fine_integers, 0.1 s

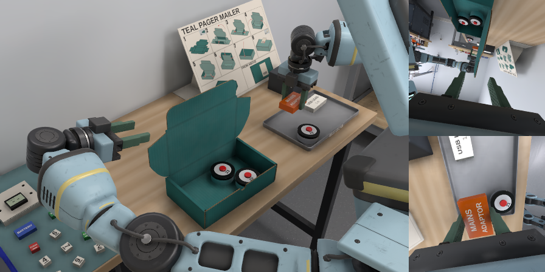R 561 -321 104, 0 -1 -100, -100 -7 0, 51. L 624 234 255, -9 -96 -25, 100 -9 -2, 50. Base. Camera 1 658 824, 55 -56 -62, -71 -70 1
56137,-32079,10418,22900,-21419,102,5102,62440,23433,25482,14606,13618,-11473,5049,0,0,0

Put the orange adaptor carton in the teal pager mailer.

54242,-27277,11452,22612,-21734,17,4633,62438,23412,25451,14607,13621,-11474,5049,5,3,0
